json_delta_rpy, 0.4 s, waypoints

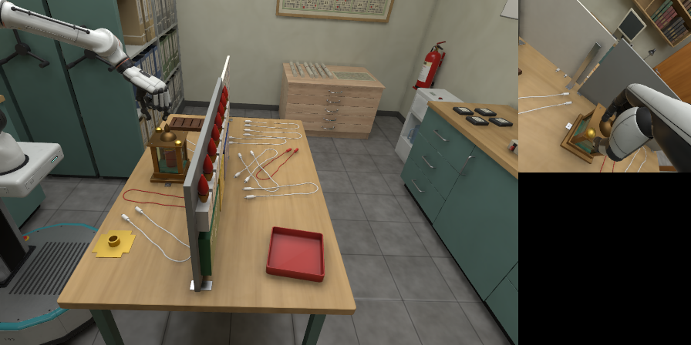R 642 114 238, 1 -9 -100, 100 -1 1, 23, tips 21 35 177, 22 98 178, 9 62 106, -14 57 94, -30 56 85. Base. Camera 993 -990 753, 5 82 -57, 100 -2 6

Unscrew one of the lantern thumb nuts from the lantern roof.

{"arm": {"position": {"x": -0.3, "y": 1.0, "z": -49.6}, "rotation": {"roll": 0.1, "pitch": 0.1, "yaw": -0.1}, "thumb": {"thumb_x": 0.0, "thumb_y": -0.3, "thumb_z": 0.1}, "index": {"index_x": -0.3, "index_y": 0.4, "index_z": 0.0}, "middle": {"middle_x": -0.1, "middle_y": -0.1, "middle_z": 0.0}, "ring": {"ring_x": 0.2, "ring_y": 0.1, "ring_z": 0.7}, "little": {"little_x": 0.4, "little_y": 0.0, "little_z": 0.0}}, "base": {"forward": 0.1, "left": 0.1, "turn_left": 0.0}}
